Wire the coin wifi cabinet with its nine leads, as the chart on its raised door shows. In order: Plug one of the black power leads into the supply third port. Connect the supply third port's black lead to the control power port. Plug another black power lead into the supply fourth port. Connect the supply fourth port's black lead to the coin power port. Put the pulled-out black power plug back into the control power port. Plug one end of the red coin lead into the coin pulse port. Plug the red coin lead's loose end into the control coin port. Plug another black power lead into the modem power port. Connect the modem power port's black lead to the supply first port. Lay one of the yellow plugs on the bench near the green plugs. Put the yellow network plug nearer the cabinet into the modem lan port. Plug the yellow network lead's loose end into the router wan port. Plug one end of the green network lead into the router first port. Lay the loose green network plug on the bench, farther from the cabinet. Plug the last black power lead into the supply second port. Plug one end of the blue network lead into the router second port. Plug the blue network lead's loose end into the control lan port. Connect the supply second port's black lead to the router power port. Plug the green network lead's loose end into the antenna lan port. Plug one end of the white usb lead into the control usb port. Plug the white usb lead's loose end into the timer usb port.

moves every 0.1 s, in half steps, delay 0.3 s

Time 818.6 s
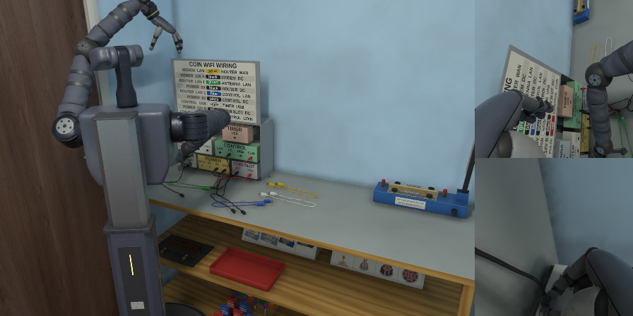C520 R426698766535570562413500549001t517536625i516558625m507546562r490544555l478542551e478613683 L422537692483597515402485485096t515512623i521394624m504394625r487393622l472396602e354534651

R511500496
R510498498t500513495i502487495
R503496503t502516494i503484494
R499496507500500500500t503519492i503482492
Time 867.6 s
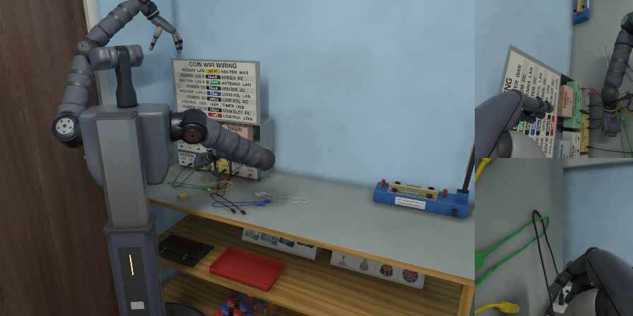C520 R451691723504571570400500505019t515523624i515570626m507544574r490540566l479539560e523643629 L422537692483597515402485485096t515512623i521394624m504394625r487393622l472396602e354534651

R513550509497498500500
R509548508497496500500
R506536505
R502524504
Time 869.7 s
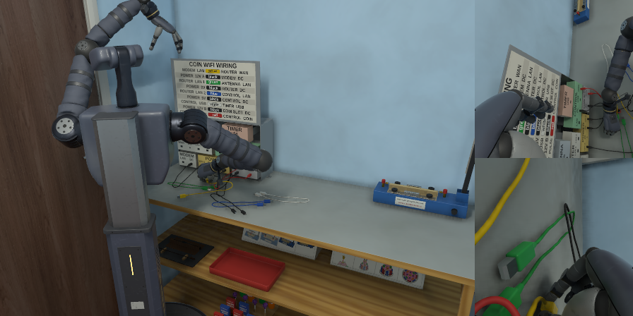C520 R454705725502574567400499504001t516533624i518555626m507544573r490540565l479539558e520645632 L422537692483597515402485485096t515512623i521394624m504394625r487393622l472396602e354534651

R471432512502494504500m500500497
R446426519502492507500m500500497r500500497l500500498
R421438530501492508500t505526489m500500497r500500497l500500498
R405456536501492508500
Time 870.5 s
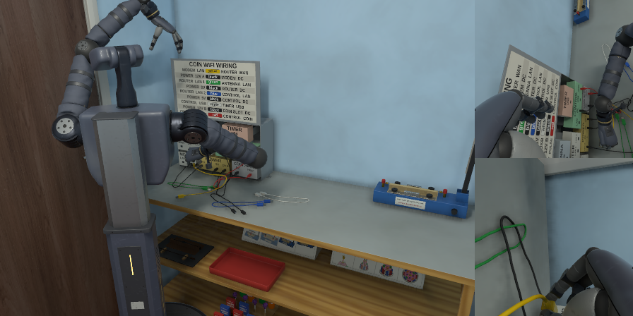C520 R432685734491573568400492496000t515534624i516555625m507544566r490540558l479540553e512647644 L422537692483597515402485485096t515512623i521394624m504394625r487393622l472396602e354534651

R411540550502492510500
R421554548501492508500
R443560535502494507500r500501499
R466560521503496505500
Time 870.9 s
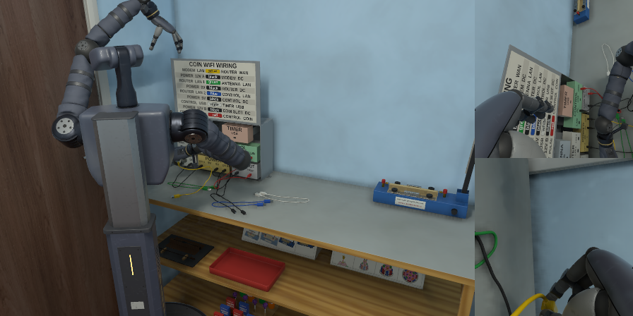C520 R412690744483571568402486489001t515534623i516555625m507545563r490542557l478541551e494653656 L422537692483597515402485485096t515512623i521394624m504394625r487393622l472396602e354534651

R488550508
R497536500
R503520500
R500512500
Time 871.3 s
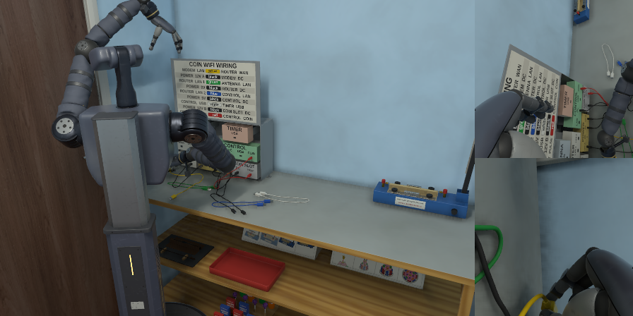C520 R402702749477570568403482486001t515534623i516555625m507545563r490542556l478541551e481657658 L422537692483597515402485485096t515512623i521394624m504394625r487393622l472396602e354534651

hold
hold
hold
hold
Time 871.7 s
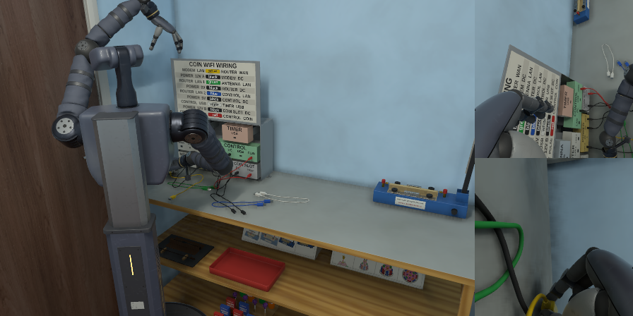C520 R402705750477569568403482486001t515534623i516555625m507545563r490542556l478541551e479659658 L422537692483597515402485485096t515512623i521394624m504394625r487393622l472396602e354534651

hold
R500500500500498500500t503514496i503486495
Rt499500500i500499500
Rt500498500i500501500
Rt500497500i499502500
Rt500497499i499503499
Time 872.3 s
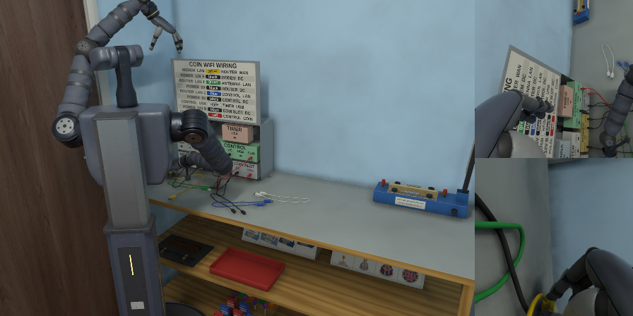C520 R403705750477569568403482485001t515534624i517555626m507545563r490542556l478541551e479659658 L422537692483597515402485485096t515512623i521394624m504394625r487393622l472396602e354534651

Rt500493500i498511499m500500502r500499502l500499501
Rt500489500i499515499m500497504r500497503l501497503
Rt500491501i499512500m500500505r500499506l500498505
Rt500496500m500500504r500499504l500499503
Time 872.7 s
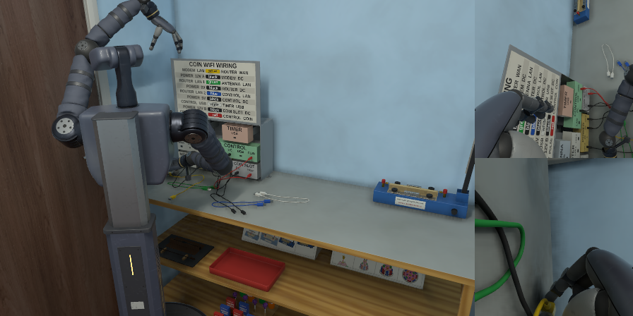C520 R403705750477569568403482485007t515530623i516558625m507545563r490542556l478541551e479659658 L422537692483597515402485485096t515512623i521394624m504394625r487393622l472396602e354534651

Rt501499501m499500506r500500503l500500502
Rm499500506r500500502l501500502
Rr500500502
R500498500m500500502r500500502
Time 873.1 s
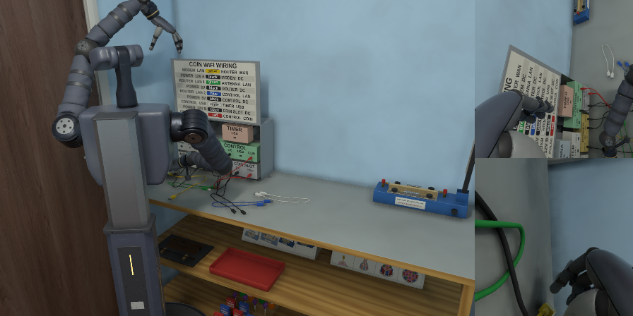C520 R403705750477569568403482485022t514521624i515572625m507544568r490540562l478539555e479659658 L422537692483597515402485485096t515512623i521394624m504394625r487393622l472396602e354534651

R500494500500502497500t502500500m500500501r500500502l500500502
R500484500501502496500r500500502
R498470499502502491500t500501500l500500502
R498454496502504486500
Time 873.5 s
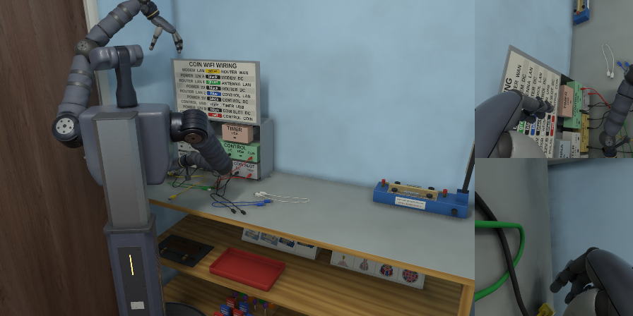C520 R403705749477570568403483485022t515521625i515572625m506543574r490540564l479539557e479658658 L422537692483597515402485485096t515512623i521394624m504394625r487393622l472396602e354534651

R498440493501506480500
R499444492502506483500
R501462493501504487500
R501480496501502493500
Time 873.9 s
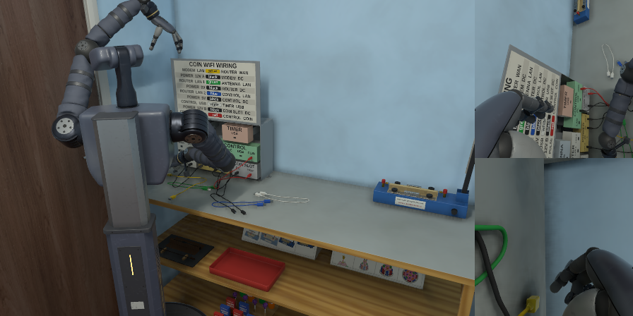C520 R403698749485570570401491488021t515522625i515572625m506543574r490540566l479539560e484653661 L422537692483597515402485485096t515512623i521394624m504394625r487393622l472396602e354534651

R501492498500502497500
R500498500
hold
hold
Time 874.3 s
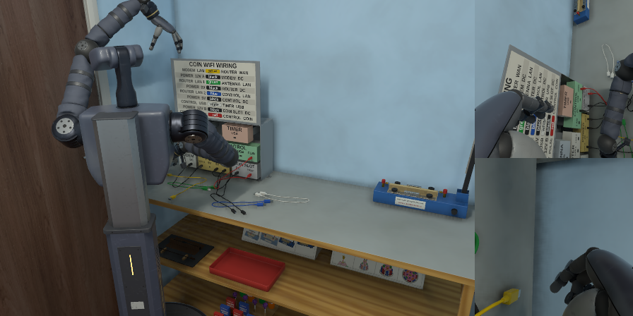C520 R403690748493570571400500490021t515522625i515572625m506543574r490540566l479539560e486651662 L422537692483597515402485485096t515512623i521394624m504394625r487393622l472396602e354534651

R501494498500498500500t500503499i500498500
R503488497498496499500t500508498i501493499m500500499r500500499l500500499
R504486498494486498500t500503500i501498500m500500501r500500501l501500500
R503490500491474498500t500507499i501494499m500500499r500500499l500500499
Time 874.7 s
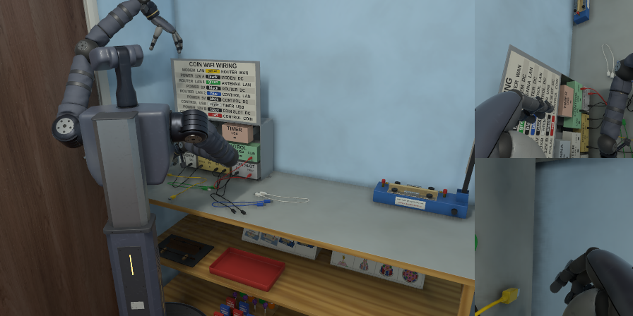C520 R403690748493571570400500490020t515522625i515572625m506543574r490540566l479539560e486651662 L422537692483597515402485485096t515512623i521394624m504394625r487393622l472396602e354534651

R506498502490468496500t499497501i499501501m500500501r500500501l500500501
R506502502488464495500t500497501
R503504503487464497500t500495501
R500506503489468498500
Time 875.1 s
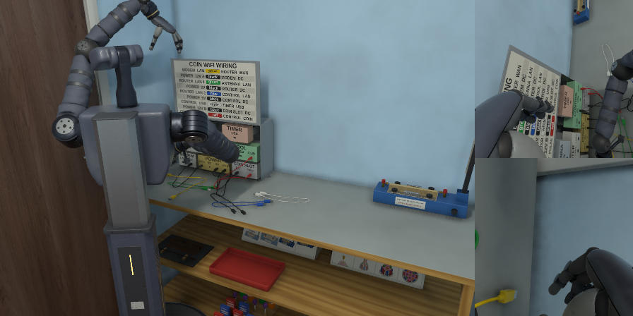C520 R404688747484574565403501474012t515529624i516567625m506543573r490540565l479539559e486646666 L423537692483597515402485485096t515512623i521394624m504394625r487393622l472396602e354534651

R500506503491476498500
R500502503494486498500
R500502500497494497500
hold
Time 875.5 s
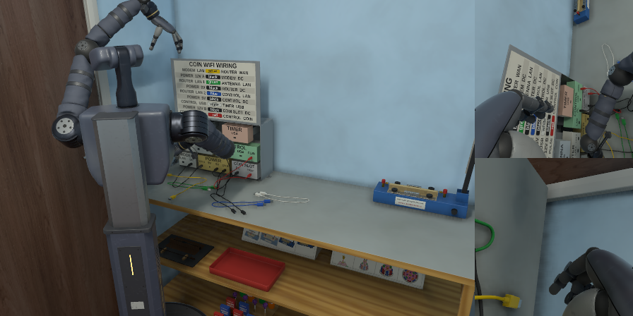C520 R404690748471580553412500453017t515524625i515570626m506543574r490540566l479539560e480643671 L422537692483597515402485485096t515512623i521394624m504394625r487393622l472396602e354534651

hold
R500498500500500500500
R500500500
R502506501
R502516501
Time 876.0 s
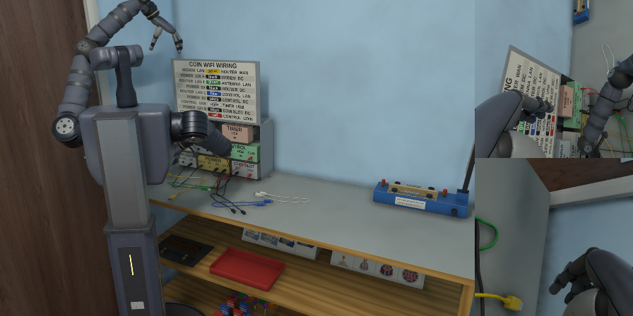C520 R404690748471581551413500450018t515524625i515570626m506543574r490540566l479539560e479643671 L422537692483597515402485485096t515512623i521394624m504394625r487393622l472396602e354534651

R500534503
R499550504502500501500
R496554505
R498548506
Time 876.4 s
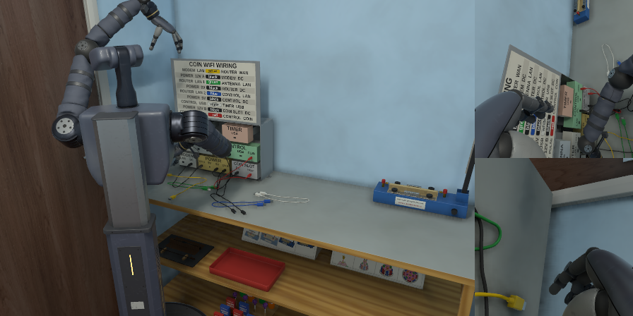C520 R404694748471581551413500450018t515524625i515570626m506543574r490540566l479539560e477644671 L422537692483597515402485485096t515512623i521394624m504394625r487393622l472396602e354534651

R497536503
R499524502
R499514502
hold
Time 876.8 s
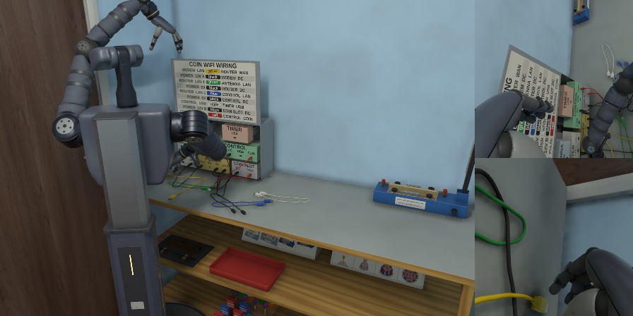C520 R404704749470580552413500450018t515524625i515570626m506543574r490540566l479539560e472647671 L422537692483597515402485485096t515512623i521394624m504394625r487393622l472396602e354534651

R500502500
hold
hold
R500500500498502499500t500507500i500493500
